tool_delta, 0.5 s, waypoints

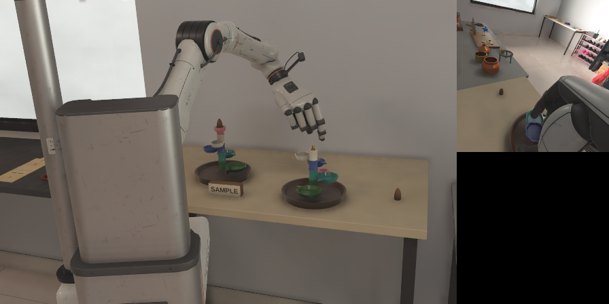R 245 479 1549, 32 94 10, 32 -1 -95, 36, tips 22 27 177, 21 107 178, 9 61 104, -14 58 91, -31 57 81. Camera 668, -2 32 95, 100 6 0

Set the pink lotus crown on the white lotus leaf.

R512437633501503499499t500500500i500500500m500501502r500499503l501499503
